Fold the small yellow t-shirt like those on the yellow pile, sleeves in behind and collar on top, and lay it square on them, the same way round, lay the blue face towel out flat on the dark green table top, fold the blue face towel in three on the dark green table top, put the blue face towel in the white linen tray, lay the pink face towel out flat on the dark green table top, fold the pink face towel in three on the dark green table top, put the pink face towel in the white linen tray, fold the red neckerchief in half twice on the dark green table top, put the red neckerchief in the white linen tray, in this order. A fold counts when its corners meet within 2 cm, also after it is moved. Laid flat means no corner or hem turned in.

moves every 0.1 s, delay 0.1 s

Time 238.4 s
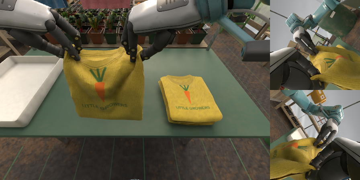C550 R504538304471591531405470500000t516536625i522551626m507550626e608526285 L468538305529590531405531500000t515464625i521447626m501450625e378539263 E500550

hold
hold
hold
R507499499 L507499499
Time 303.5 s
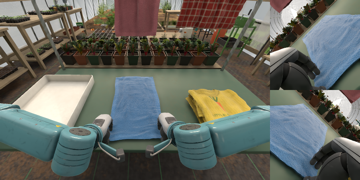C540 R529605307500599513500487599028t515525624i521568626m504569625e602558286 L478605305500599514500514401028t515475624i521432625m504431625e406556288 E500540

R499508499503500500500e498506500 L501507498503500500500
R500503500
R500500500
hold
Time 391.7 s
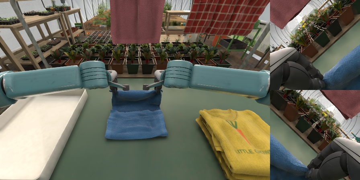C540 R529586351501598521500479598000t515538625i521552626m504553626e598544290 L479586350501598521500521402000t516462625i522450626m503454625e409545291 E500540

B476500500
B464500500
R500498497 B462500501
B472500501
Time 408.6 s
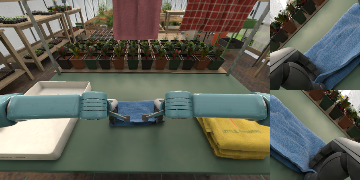C540 R528607326500600498500502600014t515532625i521561626m504561625e601554288 L480607325500600498499498400014t515468625i521439626m505438625e407555289 E500540

R500501504t500505499i500493499m500496500 L500501503t500493499i500506499m500505500
R500501504t500506499i500492499m500495500 L500501504t500492499i500507499m500505500
Rt500507499i500493499m500494499 Lt500492499i500506500m500505500
Ri500494500m500495500 Lt500497499i500505500m500505500
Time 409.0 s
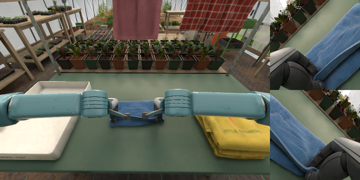C540 R528607327500600498500502600004t516535625i521554626m504556625e601554288 L480607327500600498500498400005t515464626i521445626m504443625e408555289 E500540

Rt499500500i500494499m500495500 Li500507499m500505500
Ri500494498m500494500 Lt500493498m500501499
R500501501m500494499 Lt501480494i499510496m500504498
Rt500511497i499495498m500497498 L500501500t503468488i498516492m500507496
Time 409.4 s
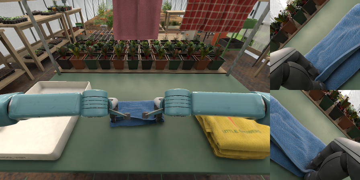C540 R528607327500600498500502600003t515532626i522549625m504551626e600554288 L480607327500600498499498400004t515466626i522448626m504445625e408555289 E500540

Rt502524492i498488495m501495496 Lt504461482i497522489m500511495
Rt503534485i497481491m501491494
Rt504537483i496478489m501490494 Li500524488
Rm501490494 Lt504463482
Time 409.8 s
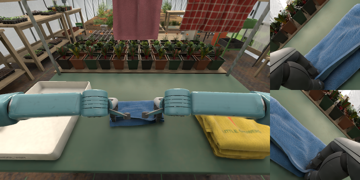C540 R528607327500600498500502600000t516535625i522549625m504550625e600554288 L480607327500600498499498400001t515463626i521447626m503446625e408555289 E500540

R501501500
Rt504536483m500490495
Lt504463482
hold
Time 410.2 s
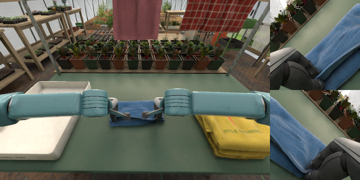C540 R528607327500600498500502600000t516535625i522549625m505549624e600554288 L480607327500600498499498400001t516463626i521447626m503446625e408555289 E500540

hold
Ri497478488
R501497501 L500497501
R501491501499499499500 L500491502499499500500
R501485503t504536483 L500485504
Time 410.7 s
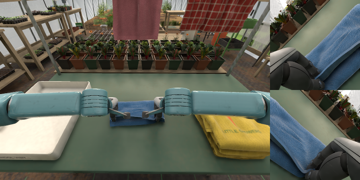C540 R528606327500600498500502600000t515536625i521550625m504548624e601554288 L480606327500600498500498400001t516463626i522447626m503446625e408555289 E500540

R501482506499500500500 L500482506499500500500
R501481508 L500481508499500500500m502509495
R500481510499500500500 L500482510499500500500
R500484511498500500500 L500484511499500500500
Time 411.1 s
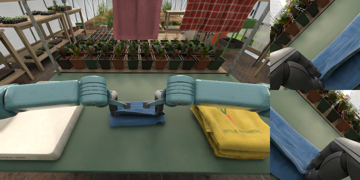C540 R529599330500600497500503600000t515536625i521550625m504548624e600550289 L480599330500600496500496400001t516463626i522447626m504447625e408551290 E500540

R500486511 L500486511499500500500
R500489509 L500489509
R500493506 L500493506
R500497503 L500496503
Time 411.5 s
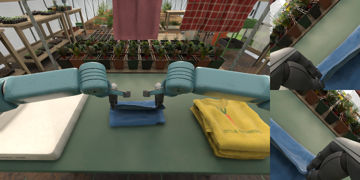C540 R529593334500600495500505600000t515536625i521550625m504548624e599547290 L480593334500600495500495400001t516463626i522447626m505447625e409548291 E500540

hold
hold
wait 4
L500501500
hold
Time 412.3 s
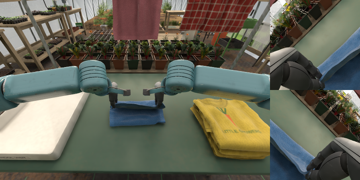C540 R529593335500600495500505600000t515536625i521550625m504548624e599547290 L480593334500600495500495400001t516463626i522447626m505447625e410548291 E500540

hold
hold
R500495506 L499495505
R500490511 L499489511
R500485518e495489503 L500485517e506488503
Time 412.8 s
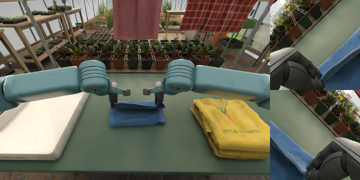C540 R529592335500600495500505600000t515536625i521550625m504548624e599546290 L480592335500600495500495400001t516463626i522447626m505447625e410548291 E500540

R501484523501500500500 L500484522
R501487526 L500487527501500501500
R500492528501500501500 L500492529502500500500
R500496530503500500500 L499496530503500500500
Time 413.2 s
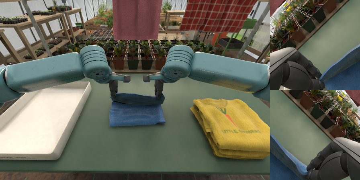C540 R529586345500600496500504600000t515536625i521550625m504548624e596543292 L480586344500600495500495400001t516463626i522447626m505447625e413544293 E500540

R500499530504500500500 L499498530504500500500
R501501530504500500500 L499500530504500500500
R501501530504500500500 L499501530504500500500
R500501530504500500500e487499505 L500501530504500500500
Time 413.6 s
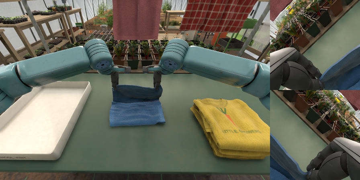C540 R529585358500600500500500600000t515536625i521550625m504548624e591543294 L480585357500600500501500400001t516463626i522447626m505447625e417544294 E500540

R500502530505500500500e488499504 L500502529505500500500
R500506528506500500500 L500507528506501500500
R500512526506500500500 L500512526506500500500e511504503
R501515524505500500500 L499515524505500500500i497524488
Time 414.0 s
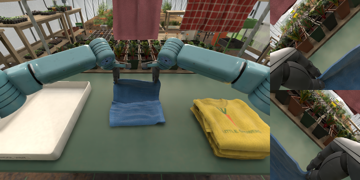C540 R529586371500600506500494600000t515536625i521550626m504548624e585544296 L480586370500600506500506400001t516462625i522447626m505446625e423545296 E500540

R501515521505500500500 L500514521505500500500
R500513515504500500500 L500513515504500500500
R500509510503500500500 L500509510
R500505505 L499505505
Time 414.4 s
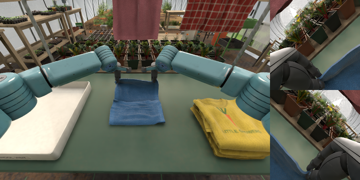C540 R529592380500599512500488599000t515536625i521550626m504548624e581548297 L480592379499599512500512401001t516462625i522446626m505446625e428548297 E500540

L500502502501500500500
R500500500 L500500500
hold
hold
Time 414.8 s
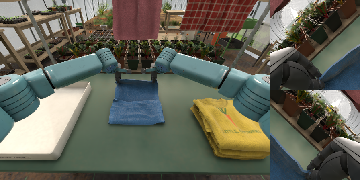C540 R529594381500599514500486599000t515536625i521550626m504548624e580549297 L480594380499599514500514401001t516462625i522446626m505446625e428549297 E500540

hold
R500503503 L500503503
R500507506 L500506506
R500512508499500501500 L500511509
R501514509 L500514511499500499500
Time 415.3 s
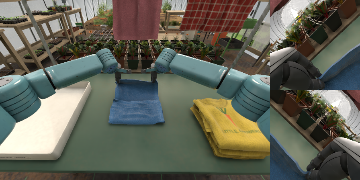C540 R529595382500599514500486599000t515536625i521550626m504548624e579549297 L480595382499599514500514401001t516462625i522446626m505446625e429549297 E500540

R500516509499500500500 L500516511
R500517508 L500516510499500500500
R500516507499500500500 L500516508499500500500
R501514505 L500515506
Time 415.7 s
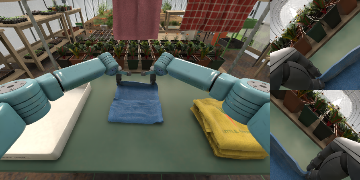C540 R529602386500599512500488599000t515536625i521550626m504548624e574552297 L480601386500599512500512401001t516462625i522446626m505446625e435552298 E500540

R499512503 L500512504
R500508502500500500500 L500508503500500500500
R500504501
hold
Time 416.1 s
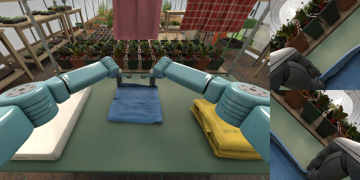C540 R529607388500599511500489599000t515536625i521550625m504548624e571555297 L480606388500599511500511401001t516462625i522447626m505446625e439555298 E500540

R500501500 L499502500
hold
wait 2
L499502499499500500500t503467485i497521490m500508496
Lt501484493i499508496m500500499
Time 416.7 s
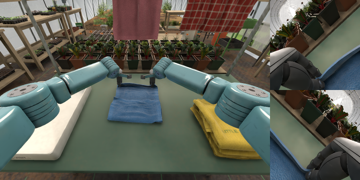C540 R529607388499599511500489599000t515536625i521550625m504548624e570555297 L480606388501599511500511401001t516462625i522447626m505446625e439555298 E500540

L499502500t499503498i499491500m500491500
Lt499510499i499488499m500488500
Lt499512499i499486499m500489500
Lt499510500m500493501
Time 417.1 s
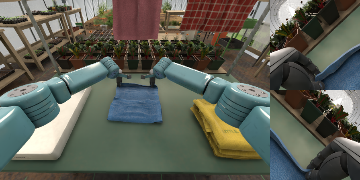C540 R529607388499599511500489599000t515536625i521550625m504548624e570555297 L480607388501599510500510401015t516467624i521438625m504437625e439555298 E500540

Lt500504500i500497500m500498500
Li500501500
L500498500t500499500m500501500
L500495500i500501500
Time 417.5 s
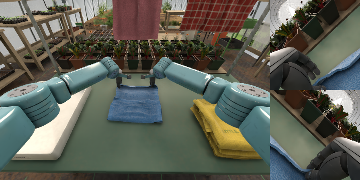C540 R529607388499599511500489599000t515536625i521550625m504548624e570555297 L480607388500599510500510401026t515474624i521433625m504433625e439555298 E500540

L500491500
L501486499
L500484495499500500500
L499485488498500501500
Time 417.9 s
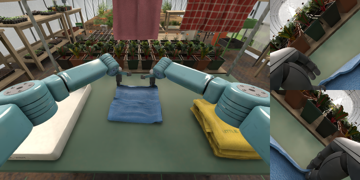C540 R529607388499599511500489599000t515536625i521550625m504548624e570555297 L480602387500599510500510401024t515473624i521433625m504433625e438553298 E500540

L499488479497500501500e478491498
L499491468497500500500e471492497
L498495461497500500500e467495494
L498499457496500500500
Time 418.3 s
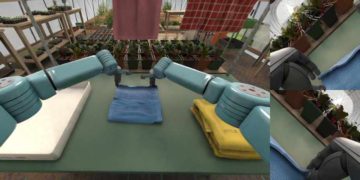C540 R529607388499599511500489599000t515536625i521550625m504548624e570555297 L479598377500600507500507400024t515473624i521433625m504433625e429550297 E500540

L498503459495500500500
L499505463495500500500
L499507470
L500507479497500500500
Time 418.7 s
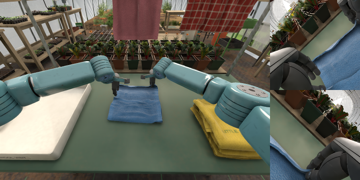C540 R529607388499599511500489599000t515536625i521550625m504548624e570555297 L479599360500600502500502400024t515473624i521433625m504433625e418550294 E500540

L500505488497500500500
hold
hold
hold
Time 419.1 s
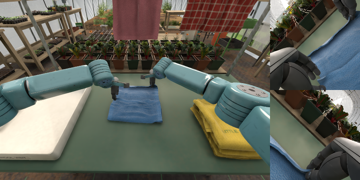C540 R529607388499599511500489599000t515536625i521550625m504548624e570555297 L478600356500600499500499400024t515473624i521433625m504433625e415552293 E500540

hold
hold
L501500500
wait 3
L500500503
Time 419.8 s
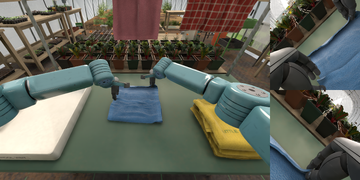C540 R529607388499599511500489599000t515536625i521550625m504548624e570555297 L479600356500600499500499400024t515473624i521433625m504433625e416552293 E500540

L499501505501500500500
L499502507502500499500
L499505507502500499500
L499507506
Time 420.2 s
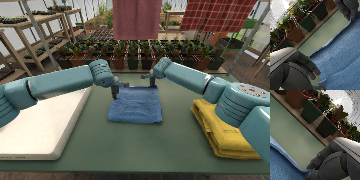C540 R529607388499599511500489599000t515536625i521550625m504548624e570555297 L478601358500600501500501400024t515473624i521433625m504433625e416552293 E500540

L500509504
L500509502
L500509501e501501500
L500508500
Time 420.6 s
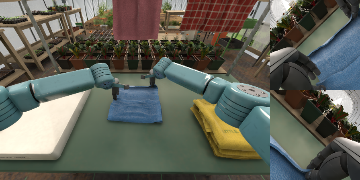C540 R529607388499599511500489599000t515536625i521550625m504548624e570555297 L478605359500600501500501400024t515473624i521433625m504433625e417554293 E500540

L500505500
hold
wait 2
L500501500
L500503500
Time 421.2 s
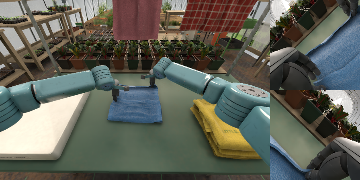C540 R529607388499599511500489599000t515536625i521550625m504548624e570555297 L478607360500600501500501400024t515473624i521433625m504433625e417554293 E500540

L500504500
L500504500
L500504500
hold
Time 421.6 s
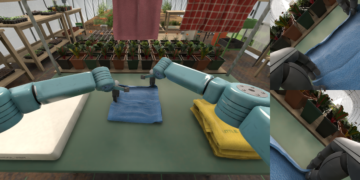C540 R529607388499599511500489599000t515536625i521550625m504548624e570555297 L478608359500600501500501400024t515473624i521433625m504433625e417555293 E500540

L500502500
hold
Lt500500501
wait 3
Lt500501500
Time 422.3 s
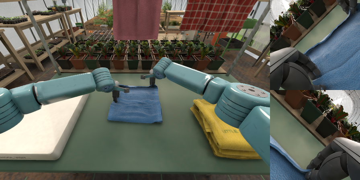C540 R529607388499599511500489599000t515536625i521550625m504548624e570555297 L478609360500600501500501400024t515472624i521433625m504433625e417556293 E500540

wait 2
Lt500495500i500504500m500505500
L500501499
L500501498t500495500i500504500m500505500
L500501498t500494500i500504500m500505500
L500501498i500504500m500505500
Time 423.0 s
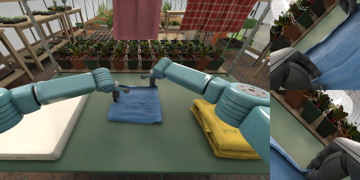C540 R529607388499599511500489599000t515536625i521550625m504548624e570555298 L478609359501600501500501400015t515468625i521438625m504439625e417556293 E500540

L499501498t500494500i500504500m500505500
L499502498t501494499i500504500m500505500
L499502498t500494499i500504500m500505500
L500501498t500494500i500505500m500505500
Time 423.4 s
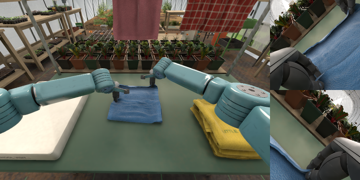C540 R529607388499599511500489599000t515536625i521550625m504548624e570555298 L479609358501600501500501400004t515463625i521442625m504445626e416556293 E500540

Li500505500m500506500
L499501500t500494500i500505500m500506500
L499502500t501494499i500506499m500507499
Lt501497498i500508498
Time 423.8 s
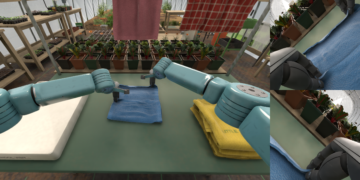C540 R529607388499599511500489599000t515536625i521550625m504548624e570555297 L479608358501600502500502400000t515461626i522445626m504448627e416556293 E500540

Lt500495498i499505499m500504498
Lt501482494i498511496m501507496
Lt503470488i498517492m501510494
L499501500t504462482i498523488m501513492
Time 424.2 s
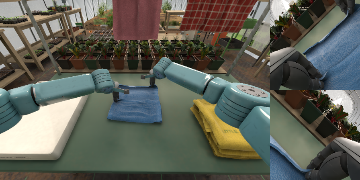C540 R529607388499599511500489599000t515536625i521550625m504548624e570555298 L479609358501600502500502400000t515461625i521448626m504450627e416556293 E500540

L499501500t505464482
hold
L500501500
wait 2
L500496500499500500500
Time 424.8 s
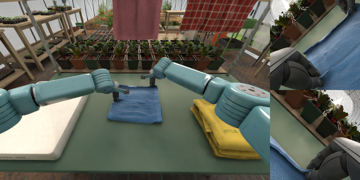C540 R529607388499599511500489599000t515536625i521550625m504548624e570555297 L478609358500600501500501400000t515458625i520449626m504451626e416556293 E500540

L501492499498500500500
L501487497496500501500
L501484494495500501500
L500484491494500500500
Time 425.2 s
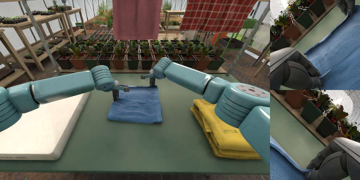C540 R529607388499599511500489599000t515536625i521550625m504548624e570555297 L479605357500600498500498400000t515457625i520448626m504451626e416554293 E500540

L500486488493500500500
L500489486493499500500
L500491485493500500500
L500494486491500500500
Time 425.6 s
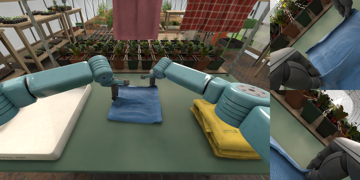C540 R529607388499599511500489599000t515536625i521550625m504548624e570555297 L479600351500599489500489401000t515457625i520449626m504451626e416551293 E500540

L500498487489500500500
L500503490488500500500t504467483
L500505495487500500500
L500507503487500500500
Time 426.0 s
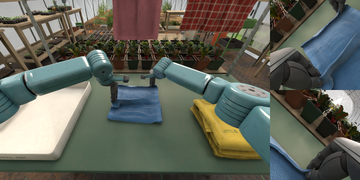C540 R529607388499599511500489599000t515536625i521550625m504548624e570555297 L478598345500597474500474403000t515457625i520448626m504451626e417550294 E500540

L500509511487500500500
L500511515488500500500
L500511516488500500500
L500511515489500500500
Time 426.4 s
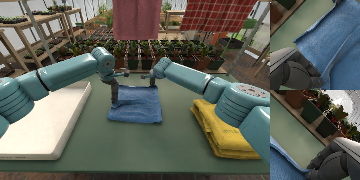C540 R529607388500599511500489599000t515536625i521550625m504548624e570555297 L479602348500590456500456410000t515457624i521448626m504451626e426550296 E500540

L501511513491500500500
L501510510493500500500
L500507507495500501500
hold
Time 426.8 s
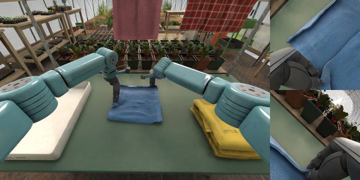C540 R529607388500599511500489599000t515536625i521550625m504548624e570555297 L479606353500582443500443418000t515456624i521448626m504451626e441551298 E500540

L500501501
hold
hold
L499500500500499499500t504469484i498521489
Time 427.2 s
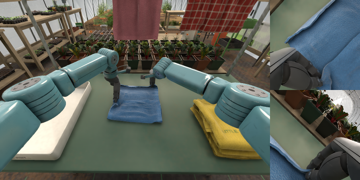C540 R529607388500599511500489599000t515536625i521550625m504548624e570555297 L479607354499581442500442419000t515456624i521448626m504451626e444551298 E500540

L498499501t503478489i499513493m500506495
L499498502t501498497i500499498m500494498
L500496503502500500500t500512500i500491500m500489499
L500493504507500500500t500515501i501489500m500487500
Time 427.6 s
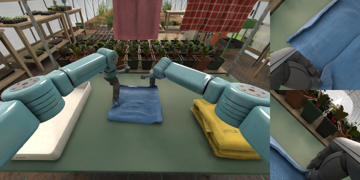C540 R529607388500599511500489599000t515536625i521550625m504548624e570555297 L479607354501581442500442419000t515456623i520446625m504449625e444550298 E500540

L499490505512500500500t500515501i500491500m500489500
L499489503516500500500t500507500i500496500m500495500e464495497
L499490500518500500500t500501500m500499500
L499493497518500500500i500501500
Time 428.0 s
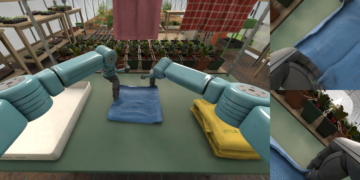C540 R529607388499599511500489599000t515536625i521550625m504548624e570555297 L478603356500590456501456410021t515471624i521436625m504435625e434549298 E500540

L500495495518500500500m500501500
L501498494517500500500
L501500493515500500500
L500501495509500500500
